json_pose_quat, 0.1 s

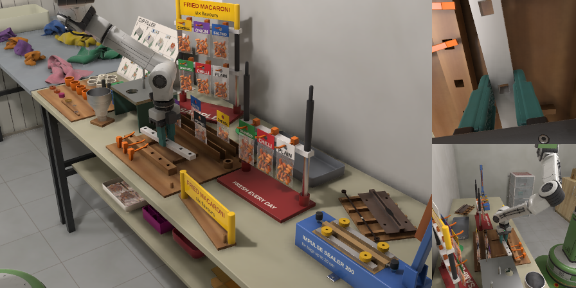R 602 153 59, 0 0 -100, 97 24 0, 25. Base. Camera 41 -1386 882, 39 80 -46, 90 -44 -2
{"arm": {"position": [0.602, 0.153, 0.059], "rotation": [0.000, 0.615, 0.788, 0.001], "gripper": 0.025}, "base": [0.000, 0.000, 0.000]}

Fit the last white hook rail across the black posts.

{"arm": {"position": [0.607, 0.137, 0.104], "rotation": [0.000, 0.615, 0.788, 0.000], "gripper": 0.000}}
